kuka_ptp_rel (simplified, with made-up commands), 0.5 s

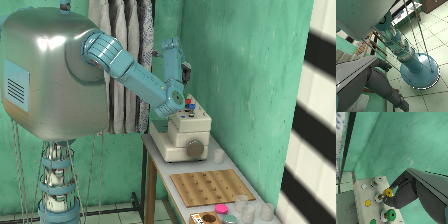R joints 47 23 -37 108 25 -95 35, 525 -136 1032, 0 0 -100, 99 13 0, 11, tips 15 28 124, 15 64 125, 7 44 65. L joints -32 75 -25 132 64 -38 -59, 128 262 828, -1 9 -100, 8 99 9, 96, tips 15 12 123, 21 -106 124, 4 -106 125. Torso joints 381. Base. Camera -889 -1500 1752, 64 65 -40, 73 -68 6

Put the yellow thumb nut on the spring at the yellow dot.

R: PTP_REL {A1 -0.44, A2 0.00, A3 -0.20, A4 -0.24, A5 -0.34, A6 0.63, A7 0.01}
R: GRIP(0.0)
R: SET_middle({middle_x 0.0, middle_y -0.1, middle_z 2.5})
L: PTP_REL {A1 0.02, A2 0.00, A3 0.00, A4 -0.02, A5 0.05, A6 -0.01, A7 -0.04}
